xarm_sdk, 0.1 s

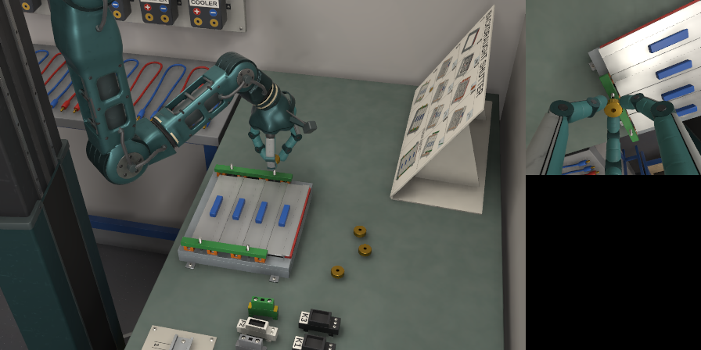R 332 195 99, 0 0 -100, -89 -45 0, 20, tips 0 -18 152, 16 9 152, -16 9 151. Base. Camera 419 -914 1022, -8 75 -66, 100 7 -4
arm.set_servo_cartesian([332.5, 195.0, 99.0, 179.8, 0.1, -63.5])
arm.set_gripper_position(116)
arm.move_thumb(0.0, -18.5, 151.5)
arm.move_index(15.9, 9.2, 151.6)
arm.move_middle(-15.9, 9.2, 151.4)
base.move(0.0, 0.0, 0.0)

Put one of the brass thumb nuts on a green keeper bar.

arm.set_servo_cartesian([332.1, 196.0, 90.0, 179.8, 0.1, -63.5])
arm.set_gripper_position(31)
arm.move_thumb(0.0, -9.5, 147.6)
arm.move_index(5.8, 2.1, 146.4)
arm.move_middle(-4.9, 1.2, 145.4)
base.move(-0.1, 0.0, 0.0)
